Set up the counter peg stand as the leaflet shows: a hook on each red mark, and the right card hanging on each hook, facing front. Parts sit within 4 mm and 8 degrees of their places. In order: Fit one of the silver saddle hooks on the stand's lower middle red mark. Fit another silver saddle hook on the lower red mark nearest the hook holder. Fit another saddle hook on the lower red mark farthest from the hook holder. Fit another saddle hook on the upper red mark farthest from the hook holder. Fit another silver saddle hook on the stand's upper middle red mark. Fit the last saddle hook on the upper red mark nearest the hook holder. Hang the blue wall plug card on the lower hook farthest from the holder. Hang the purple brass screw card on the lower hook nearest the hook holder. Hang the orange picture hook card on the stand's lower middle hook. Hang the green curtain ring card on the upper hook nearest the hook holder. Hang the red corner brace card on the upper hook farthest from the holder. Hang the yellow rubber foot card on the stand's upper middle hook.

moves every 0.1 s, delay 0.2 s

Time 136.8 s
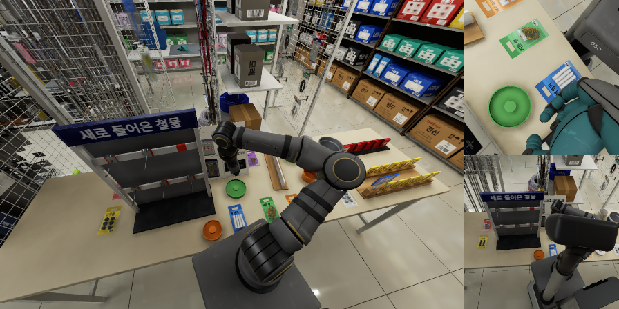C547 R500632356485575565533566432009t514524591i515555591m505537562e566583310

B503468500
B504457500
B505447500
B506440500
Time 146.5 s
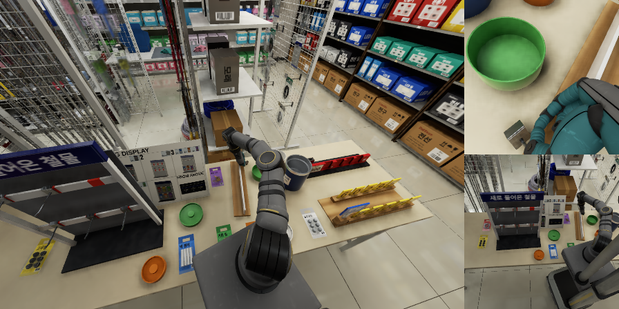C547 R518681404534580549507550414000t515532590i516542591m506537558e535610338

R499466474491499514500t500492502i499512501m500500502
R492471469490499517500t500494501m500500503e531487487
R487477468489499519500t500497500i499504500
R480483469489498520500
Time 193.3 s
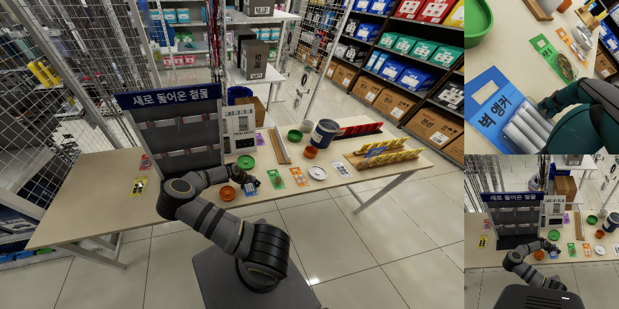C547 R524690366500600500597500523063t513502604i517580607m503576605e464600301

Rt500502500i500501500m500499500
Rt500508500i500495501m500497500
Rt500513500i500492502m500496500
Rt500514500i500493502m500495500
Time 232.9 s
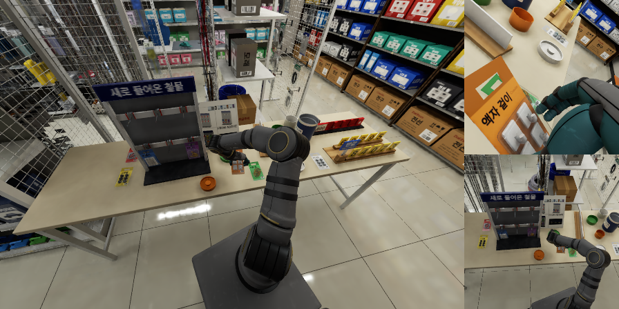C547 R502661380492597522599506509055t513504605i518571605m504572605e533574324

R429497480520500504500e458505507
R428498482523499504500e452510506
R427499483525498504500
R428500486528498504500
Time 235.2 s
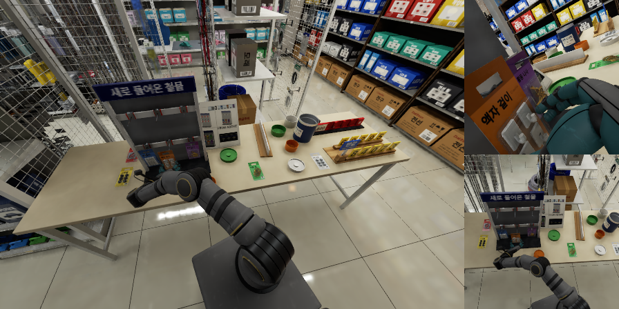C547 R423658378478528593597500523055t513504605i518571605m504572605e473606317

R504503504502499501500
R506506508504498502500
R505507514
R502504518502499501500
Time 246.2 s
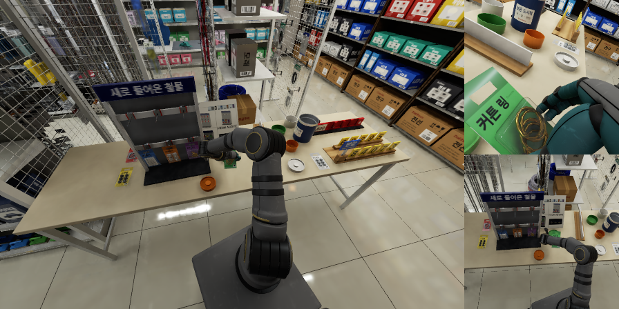C547 R495663392496590544600501507055t513506605i517573605m503573605e521576327

R453459479531498505500
R458456480533497505500
R463454482534495504500
R467454485534495504500
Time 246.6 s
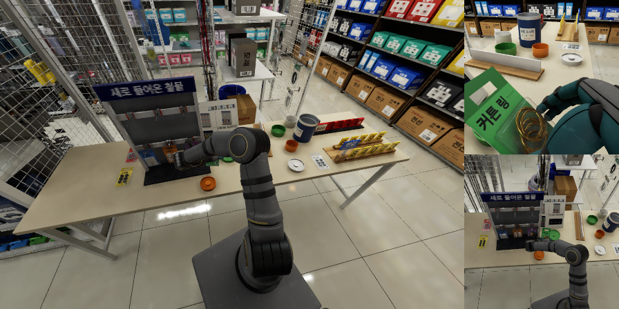C547 R472648385490565576600506508054t513506605i517573605m503573605e508571321

R470455488534495503500
R473457492533495503500
R476461497530496502500
R479466502525496501500
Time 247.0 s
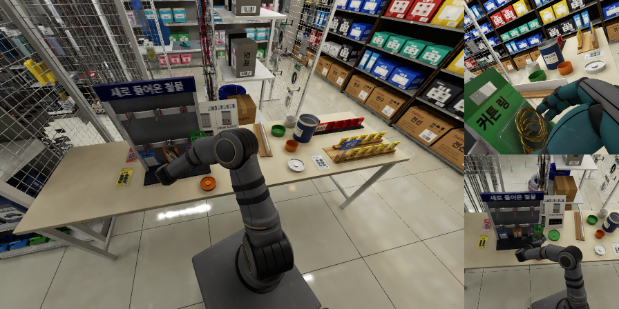C547 R460630381483527595598505517054t513506605i517573605m503573605e500569317

R482474510520497501500
R486482515514498501500
R492490513508499500500
hold
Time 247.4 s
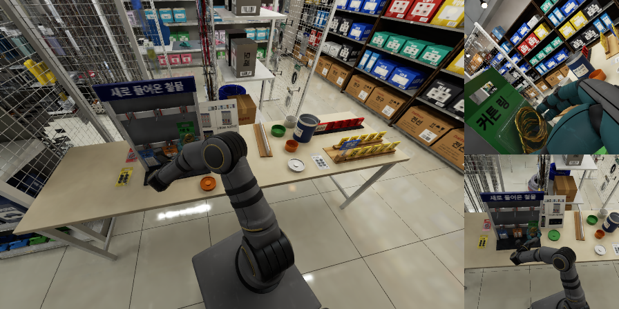C547 R452617382478498597597501522054t513506605i517573605m503573605e495572316

hold
hold
R501500501t500515499i501490500m500495500
hold
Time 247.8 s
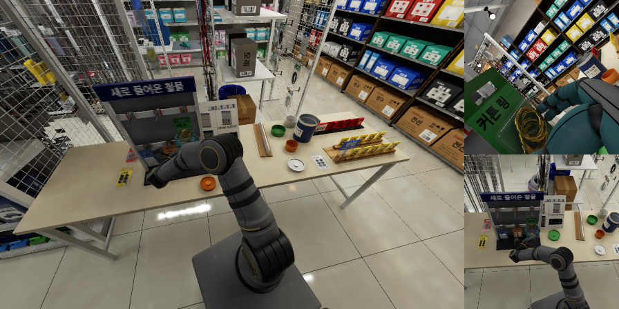C547 R450615384477493597597500523054t513506605i517573605m503573605e494573317

R502500501
R502500501
hold
R501500501
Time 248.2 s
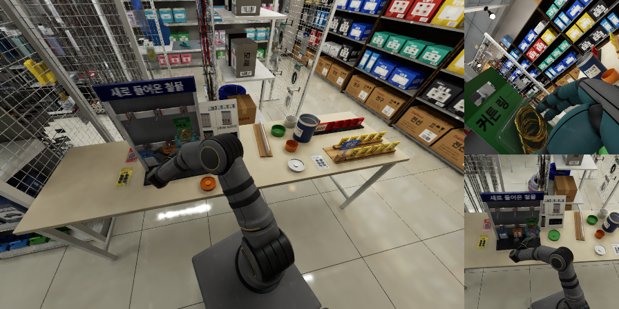C547 R451615384477493597597500523055t512506605i518573606m503573605e494573317

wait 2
R501501508500499501500
R501501515500497502500
R500502520
R499501520
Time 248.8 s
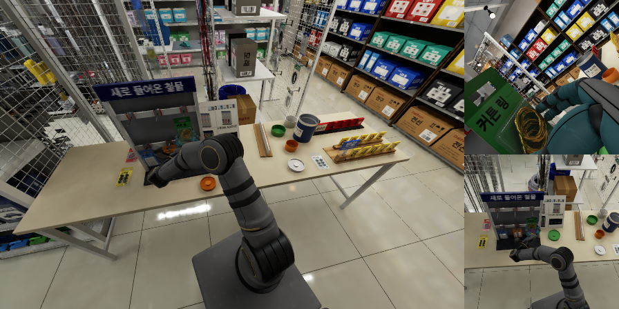C547 R451616387476493597597501524055t512506605i518573606m503573605e495573317

R498501521
R497501522
R497501521
R498502517
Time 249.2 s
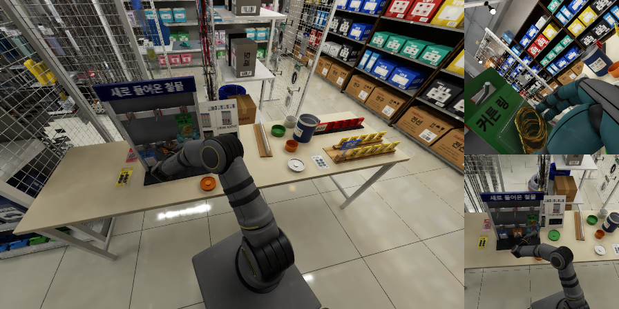C547 R450616393475493597597502525055t512506605i518573606m503573605e494575319

R499503511t502514499i499490499
R500505505
hold
hold
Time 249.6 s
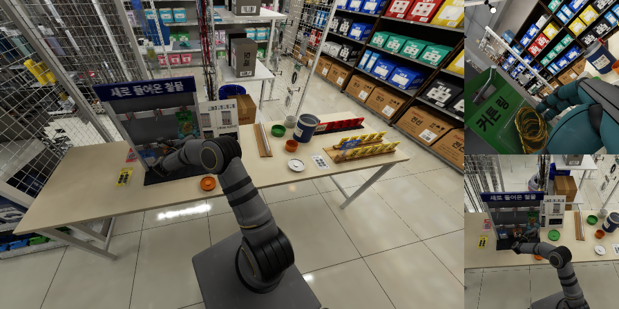C547 R449618399475493596597502525055t513505605i518572605m503573605e493579321

hold
R500498500
R500496501
hold
R501498502
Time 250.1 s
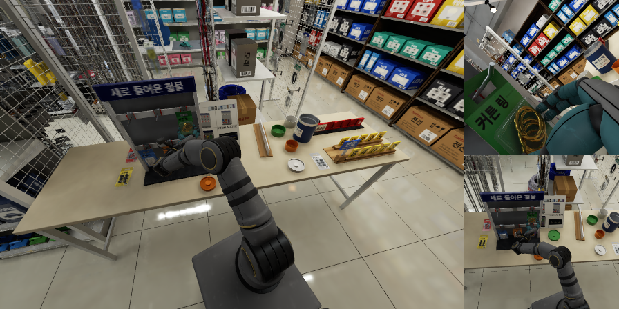C547 R449618399475493596597501526055t514505605i518572605m503573605e493579321

R501501502
R501503502
R501503501
Rt499515499i500491500e502502503
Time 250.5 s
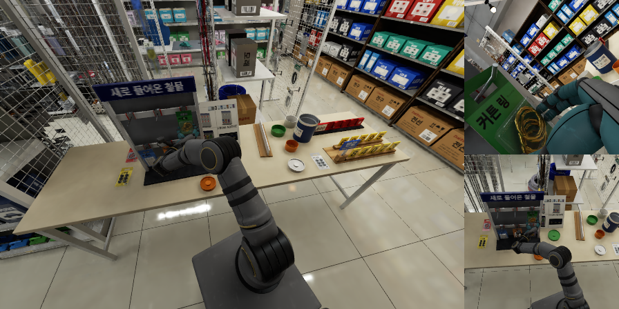C547 R449617399475493596597502526055t514505605i518572605m503573605e493578321

hold
hold
R500501500
Rt499511500i499493500m500497500
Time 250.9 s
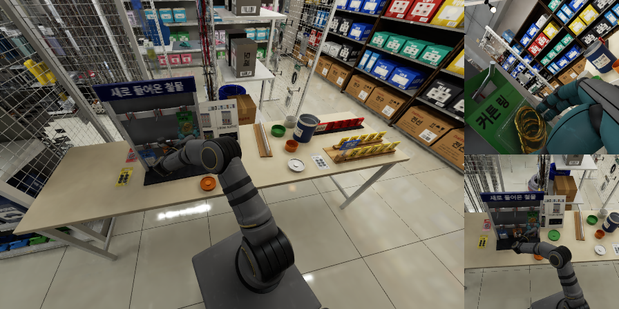C547 R449618400475493596597502525055t513505605i518572605m503573605e494579322

Rt500504500i500498500m500499500
Rt500499500i500501500m500501500
Rt500499500i500501500m500501500
Rt499498500i500502500m500502500
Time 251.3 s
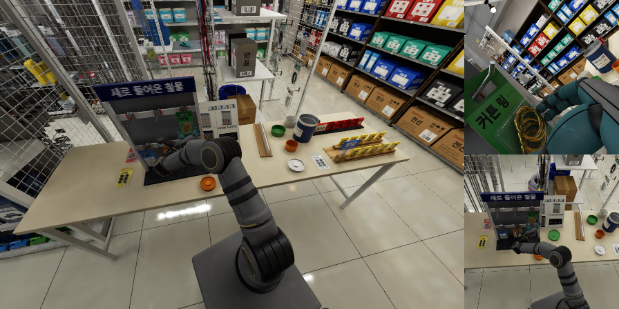C547 R449618399475493596597502525056t514504605i518573605m503574606e494579322

Rt499498500i500502500m500503500
Rt499495500i500506500m500506500
hold
hold
hold
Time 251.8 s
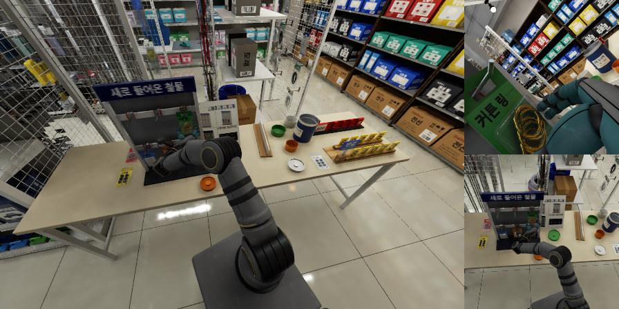C547 R449618399475493596597502526063t513501605i518577605m503577606e494580322

R501499499
R503499491
R506499480
R510500469497501499500
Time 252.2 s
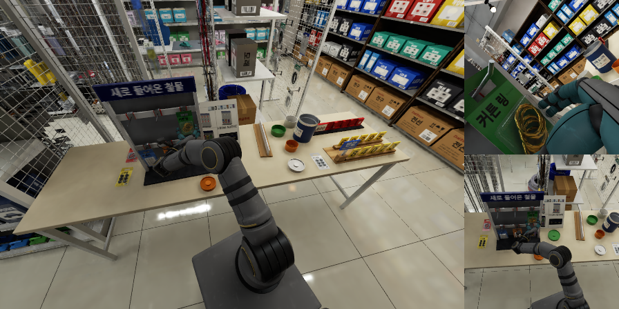C547 R449618398475493596597502526069t513498605i518580605m503580606e494579322

R512500462493501498500
R514501462488502496500
R516502464484502494500
R516504468480503493500
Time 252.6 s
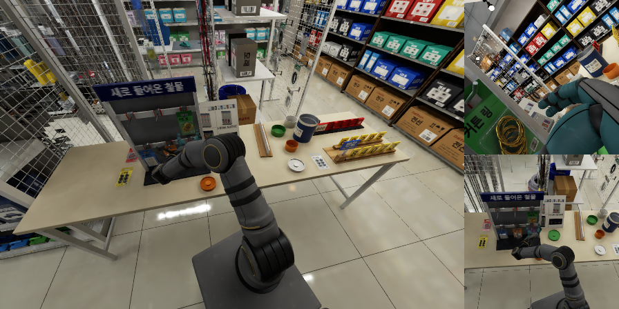C547 R453619386475500597597501525069t513498605i518580605m503580606e497572317

R515504471479503493500
R514505472479504492500
R513506471479504492500
R512507467478503492500
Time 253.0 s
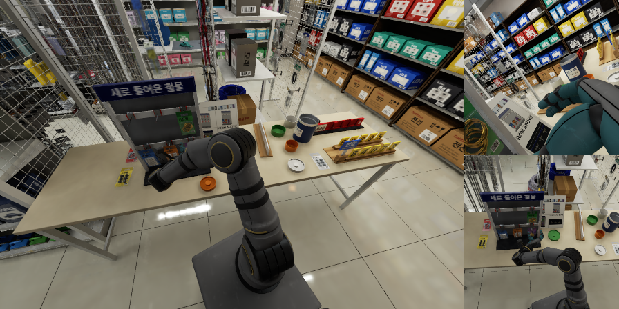C547 R458621376479523595597499522069t513498605i518580605m503580606e501565313

R511508465479503493500e511488487
R510508463480503494500
R508508465483503494500
R505505476488502496500
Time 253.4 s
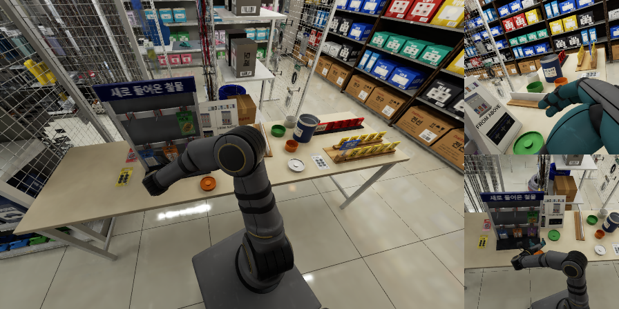C547 R462625362486551585598494519069t513498605i518580605m503580606e506559306

R502502489
hold
hold
hold
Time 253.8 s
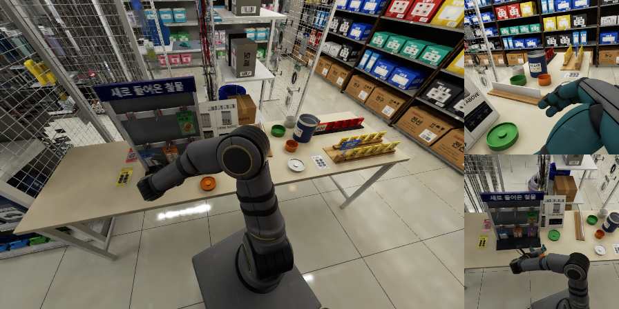C547 R464627355490560580598493518069t513498605i518580605m503580606e507558304

R501500500 B502503500
B506508500
B511515500
B516521500
B521526500
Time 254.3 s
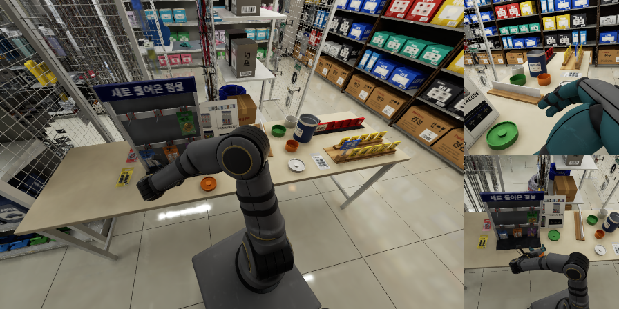C547 R464626355490560580598493518069t513498605i518580605m503580606e505558304

B525531500
B528537500
B532542500
B535546500
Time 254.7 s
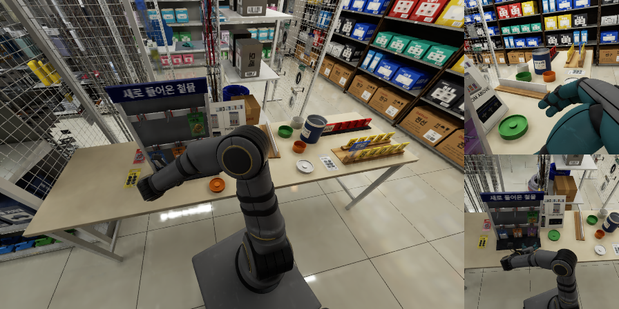C547 R464627355490560580598493518069t513498605i518580605m503580606e503558304

B538549500
B541552500
B543555500
B544557499
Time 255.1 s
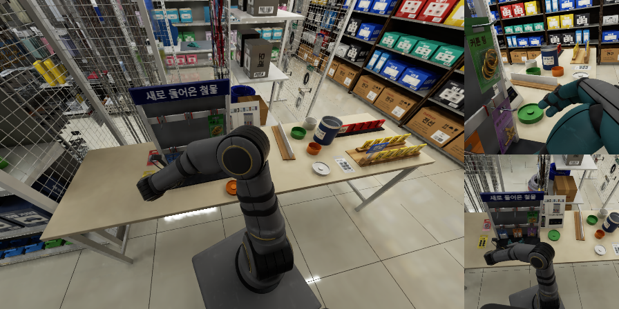C547 R464627355490560580598493518069t513498605i518580605m503580606e503558305

B545558499
R500500501 B546558500
B546558500
B545558500
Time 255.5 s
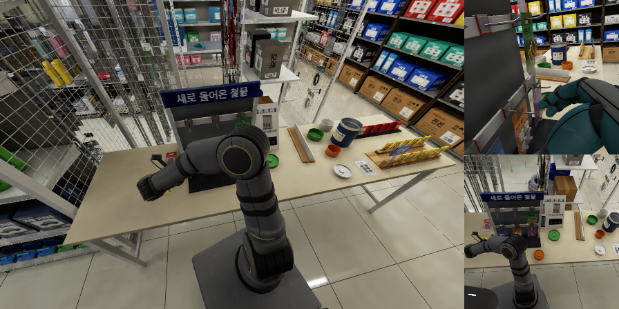C547 R464627355490560580598493518069t513498605i518580605m503580606e503558305

B543557500
B542555500
B540552500
B538549500
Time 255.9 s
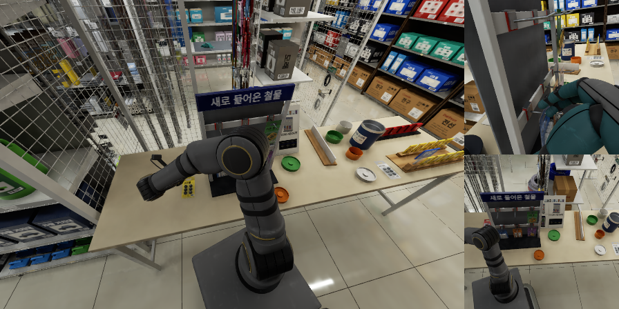C547 R464627355490560580598493518069t513498605i518580605m503580606e503558305

B535545500
B532541500
B528536500
B524531500
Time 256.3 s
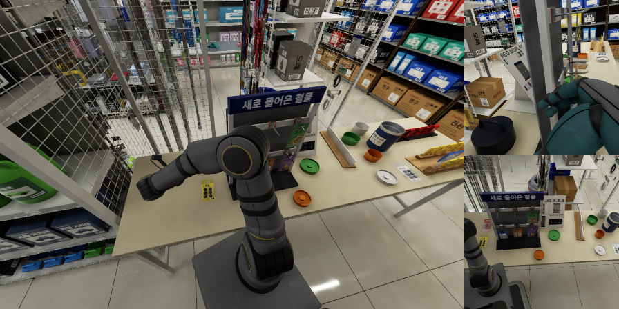C547 R464627355490560580598493518069t513498605i518580605m503580606e507558304

B520525499
B516520499
B511514500
B506508500
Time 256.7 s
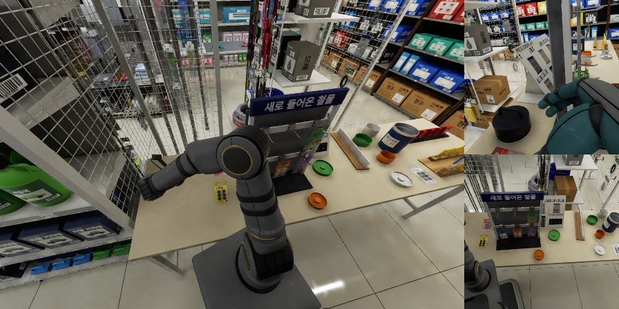C547 R464627355490560580598493518069t513498605i518580605m503580606e506558304

hold
hold
hold
hold
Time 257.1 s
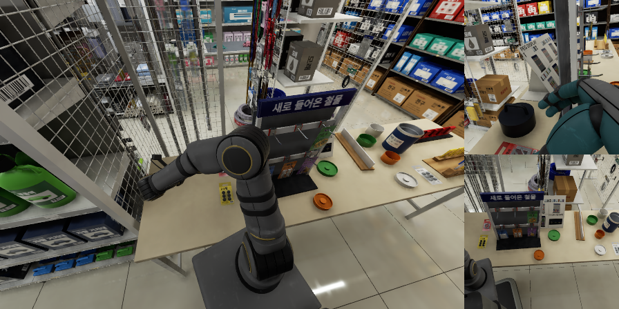C547 R464627355490560580598493518069t513498605i518580605m503580606e507558304

hold
hold
R506506513494501498500
R511514526488501497500
R516522538483502496500
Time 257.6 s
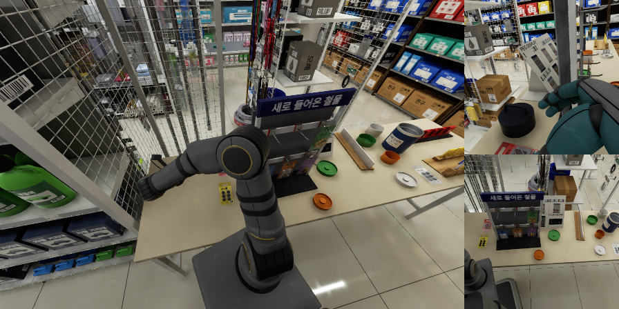C547 R464627356490560580598493518069t513498605i518580605m503580606e507558304

R516526542480501495500
R515531543479501495500
R513535543478501496500
R512537541478501497500
